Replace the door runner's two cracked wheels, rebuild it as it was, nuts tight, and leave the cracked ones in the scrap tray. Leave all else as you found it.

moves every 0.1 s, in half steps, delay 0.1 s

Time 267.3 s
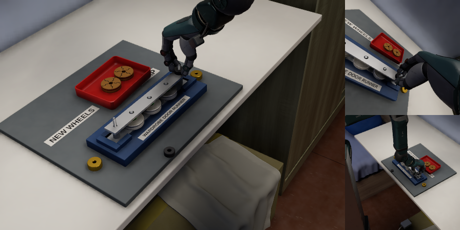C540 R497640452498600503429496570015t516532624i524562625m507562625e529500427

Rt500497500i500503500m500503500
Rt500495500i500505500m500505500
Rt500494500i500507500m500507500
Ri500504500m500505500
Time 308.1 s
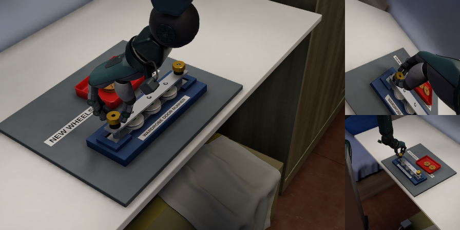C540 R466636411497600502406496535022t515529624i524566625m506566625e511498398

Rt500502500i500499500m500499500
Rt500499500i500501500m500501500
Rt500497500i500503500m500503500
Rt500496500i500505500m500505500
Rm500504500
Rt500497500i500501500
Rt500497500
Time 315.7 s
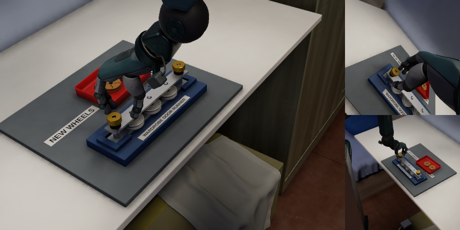C540 R469635414497600501408496539034t516523625i524572626m506571626e512496400

R485512492500496500500
R499514476500494500500i500501500
R496506469500494500500
R486504468500494500500
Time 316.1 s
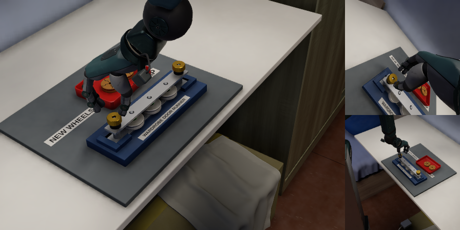C540 R464635414497600501407497537034t512523624i524571625m506571626e511497398

R482502469500494500500
R505494464500494500500t505503500
R531488464500496502500t505504499
R531498480
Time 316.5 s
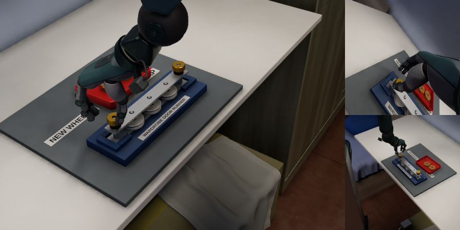C540 R463635408498600501406498533036t514521625i524571625m506571626e510496395

R516512504500502500500t499500500
R505514521500504500500
R508508527500506500500
R521504537500510500500
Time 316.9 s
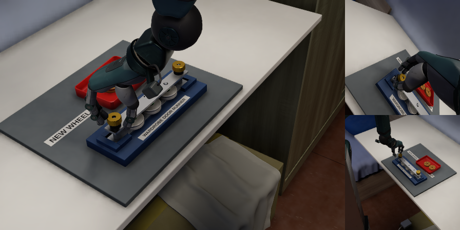C540 R467635408496600501406496534034t515522624i524571625m507572625e511497397

R526502544500512498500
R492492541
R459482535i499496500
R457482520
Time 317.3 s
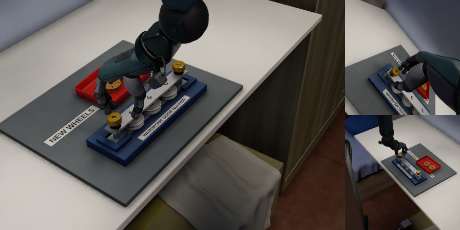C540 R469635414497600501408497539035t515522624i524573625m506571626e512496400

Ri500499500
R498498502
hold
R500502500
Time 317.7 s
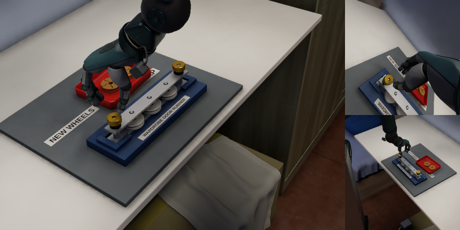C540 R464633417497600501408497539034t515522624i524571625m506571626e513495400

R503510490500500500500
R505518480500498502500
R504516472500494500500
R497508467500492500500
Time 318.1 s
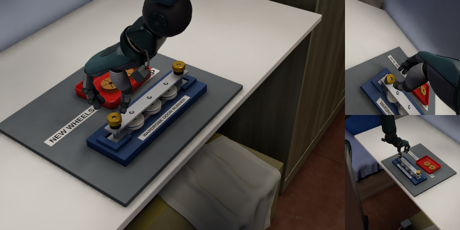C540 R464635415497600501408496538034t514522624i524571625m506571626e511497399

R488502468500492500500t502500500
R484500469500494500500t504501500
R505492466500494500500
R529486464500496502500t504503500
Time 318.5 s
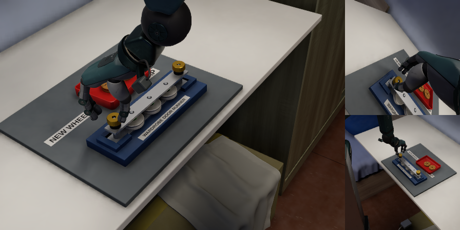C540 R463635409497600501406497534036t513520624i524571625m506571626e510497396

R531496482t501501500
R516512504500502500500
R505516521500504500500t499500500
R508512527498506498500m500501500
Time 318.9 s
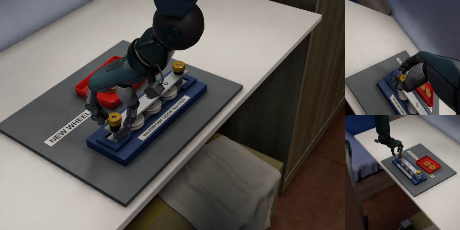C540 R467634406496600501405496532033t516523624i524571625m506571625e510496395

R521510537498510498500m500502501
R526506542498512498500m500503502
R511494524498506498500m500505503
R490484497500498498500m500502501
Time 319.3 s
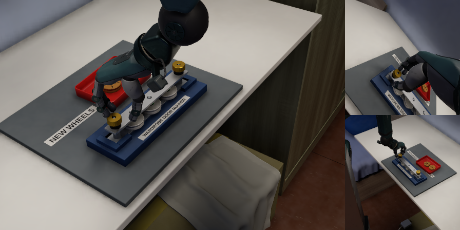C540 R470635412496600502408496538034t515523624i525573625m507570625e512496399

R481486461500490500500
R484498441500486500500m500499499
R491512462
R496520499500500500500
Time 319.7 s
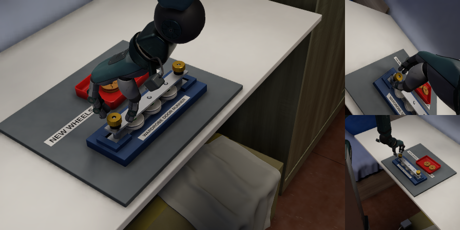C540 R468633407496600501406496533034t515523624i524571625m507572626e511494395

R503516521
R511508526500506500500
R521504535500510500500
R526502542498512498500m499499501
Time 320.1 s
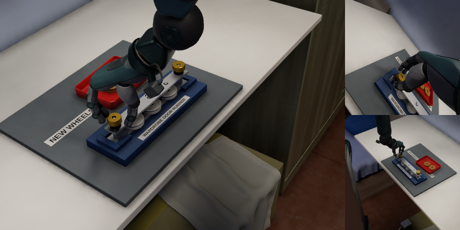C540 R468635409496600502406496535034t515523624i524571625m507573625e511497398

R511490524498506498500
R492480497500498498500
R481484461500490500500
R482498441500486500500
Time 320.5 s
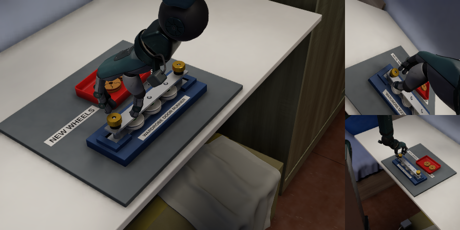C540 R470634412497600501407497538034t515523624i524571625m506572626e512495399

R489514462
R496520499500500500500
R503514521500506500500
R511506526500506500500
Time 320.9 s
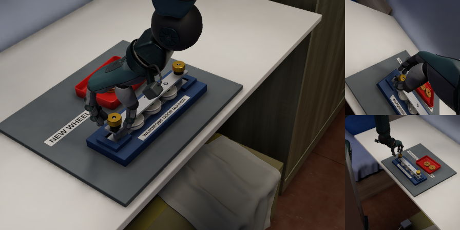C540 R467635406497600501406497533034t515523624i524571625m506572626e510496395

R521504535500510500500
R527502540500512500500m500499500
R511490524500506500500
R492480497500498498500
